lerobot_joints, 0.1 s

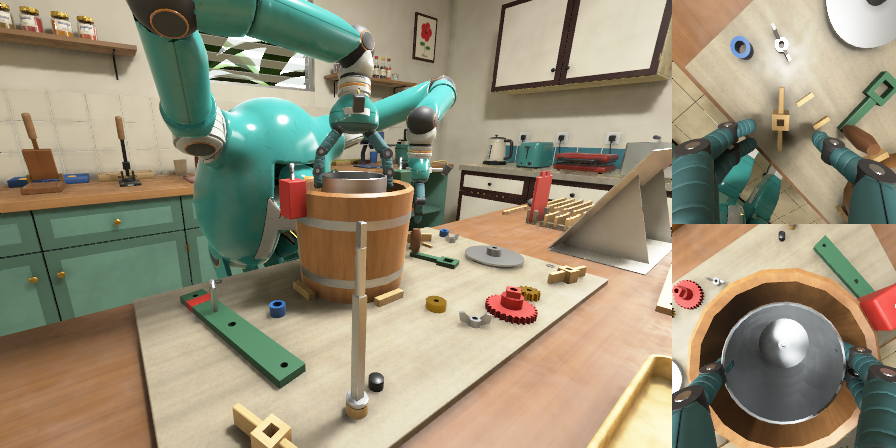R joints 142 58 -88 116 -71 91 33, 432 -95 215, 15 -15 -98, -62 -78 2, 112, tips 0 -65 146, 12 64 147, -12 64 147. L joints 137 80 -108 133 -78 69 26, 386 196 92, 0 -1 -100, 67 -75 1, 60, tips 0 39 145, 12 -38 146, -12 -38 147. Torso joints 386. Base. Camera 825 -518 296, -69 67 -28, 69 72 0
{"right_j1.pos": 141.9, "right_j2.pos": 58.4, "right_j3.pos": -87.9, "right_j4.pos": 115.6, "right_j5.pos": -71.2, "right_j6.pos": 91.1, "right_j7.pos": 33.2, "right_grip.pos": 88, "right_thumb_x.pos": 0.0, "right_thumb_y.pos": -64.7, "right_thumb_z.pos": 146.0, "right_index_x.pos": 11.5, "right_index_y.pos": 63.5, "right_index_z.pos": 146.9, "right_middle_x.pos": -11.5, "right_middle_y.pos": 64.4, "right_middle_z.pos": 146.7, "left_j1.pos": 136.7, "left_j2.pos": 80.4, "left_j3.pos": -108.2, "left_j4.pos": 132.9, "left_j5.pos": -78.0, "left_j6.pos": 69.0, "left_j7.pos": 26.1, "left_grip.pos": 48, "left_thumb_x.pos": 0.0, "left_thumb_y.pos": 39.3, "left_thumb_z.pos": 145.2, "left_index_x.pos": 11.5, "left_index_y.pos": -38.1, "left_index_z.pos": 146.4, "left_middle_x.pos": -11.5, "left_middle_y.pos": -38.1, "left_middle_z.pos": 146.7, "t1.pos": 385.9, "forward.pos": 0.0, "left.pos": 0.0, "turn_left.pos": 0.0}

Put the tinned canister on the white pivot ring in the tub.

{"right_j1.pos": 142.0, "right_j2.pos": 57.8, "right_j3.pos": -87.8, "right_j4.pos": 115.8, "right_j5.pos": -71.1, "right_j6.pos": 91.0, "right_j7.pos": 34.0, "right_grip.pos": 77, "right_thumb_x.pos": 0.0, "right_thumb_y.pos": -43.8, "right_thumb_z.pos": 148.2, "right_index_x.pos": 11.5, "right_index_y.pos": 46.0, "right_index_z.pos": 148.9, "right_middle_x.pos": -11.5, "right_middle_y.pos": 46.8, "right_middle_z.pos": 148.9, "left_j1.pos": 136.7, "left_j2.pos": 80.4, "left_j3.pos": -108.2, "left_j4.pos": 132.9, "left_j5.pos": -78.1, "left_j6.pos": 69.0, "left_j7.pos": 26.1, "left_grip.pos": 48, "left_thumb_x.pos": 0.0, "left_thumb_y.pos": 39.0, "left_thumb_z.pos": 145.2, "left_index_x.pos": 11.5, "left_index_y.pos": -38.4, "left_index_z.pos": 146.5, "left_middle_x.pos": -11.5, "left_middle_y.pos": -39.0, "left_middle_z.pos": 146.7, "t1.pos": 386.0, "forward.pos": -0.1, "left.pos": 0.0, "turn_left.pos": 0.0}
